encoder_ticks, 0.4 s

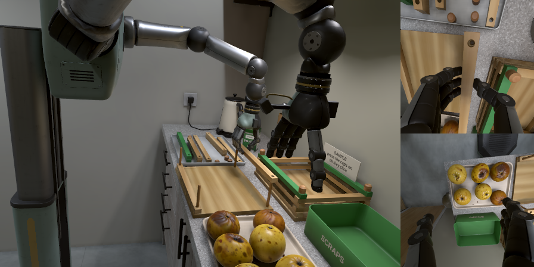R joints -37 126 27 98 -70 25 33, 505 -455 301, 0 0 -100, 0 100 0, 126, tips 0 -75 145, 23 74 147, 0 74 147, -23 74 147. L joints 92 11 -111 65 -72 14 -31, 605 77 130, -7 -2 -100, 100 6 -7, 16, tips 0 18 144, 23 -16 146, 0 -16 146, -23 -16 146. Torso joints 919. Base. Camera 198 -934 521, 21 93 -31, 98 -19 8
1627,3480,2360,3168,1248,2336,2419,126,0,-75,145,23,74,147,0,74,147,-23,74,147,3093,2169,780,2791,1227,2208,1700,16,0,18,144,23,-16,146,0,-16,146,-23,-16,146,919,0,0,2048

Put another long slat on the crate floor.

1627,3480,2360,3168,1248,2336,2419,126,0,-75,145,23,74,147,0,74,147,-23,74,147,3084,2165,777,2783,1235,2204,1697,1,0,-7,132,23,-3,141,0,-2,141,-23,-2,141,919,0,0,2048
